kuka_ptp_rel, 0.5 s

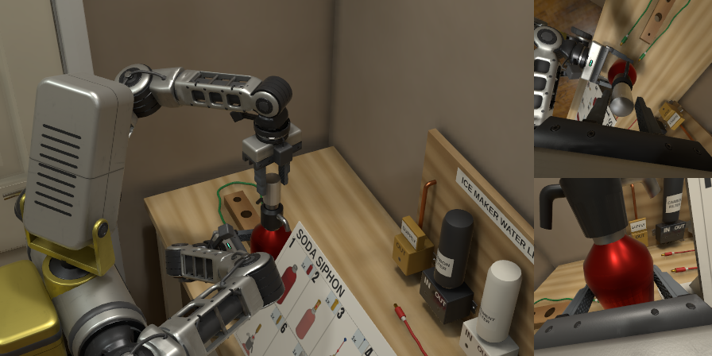R joints 87 -20 -121 85 -158 99 124, 478 128 127, 97 -6 -24, -6 -100 0, 92. L joints 116 28 -96 81 112 -100 -27, 479 129 309, 0 0 -100, 99 17 0, 44. Torso joints 390. Base. Camera -150 -1076 1450, 35 69 -64, 89 -46 -1

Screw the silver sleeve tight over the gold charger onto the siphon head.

R: GRIP(81.3)
L: PTP_REL {A1 4.70, A2 -0.79, A3 -7.13, A4 0.07, A5 4.67, A6 3.72, A7 62.79}
